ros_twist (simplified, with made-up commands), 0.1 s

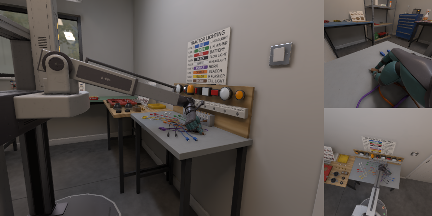R 750 -54 793, 38 -49 -78, -73 -68 8, 0, tips 17 40 120, 17 61 122, 6 33 81, -8 30 72, -17 31 63. Base. Camera 334 -853 1074, 23 96 -17, 97 -23 2

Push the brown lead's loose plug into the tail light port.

twist: {linear: {x: 0.000, y: 0.001, z: 0.041}, angular: {x: 0.00, y: 0.00, z: 0.00}}
gripper: {position: 0.001}
thumb: {thumb_x: 0.000, thumb_y: 0.000, thumb_z: 0.000}
index: {index_x: 0.000, index_y: 0.000, index_z: 0.000}
middle: {middle_x: 0.000, middle_y: -0.005, middle_z: -0.010}
ring: {ring_x: 0.000, ring_y: -0.003, ring_z: -0.013}
little: {little_x: 0.000, little_y: 0.010, little_z: -0.014}
cmd_vel: {linear: {x: 0.000, y: 0.000}, angular: {z: 0.00}}
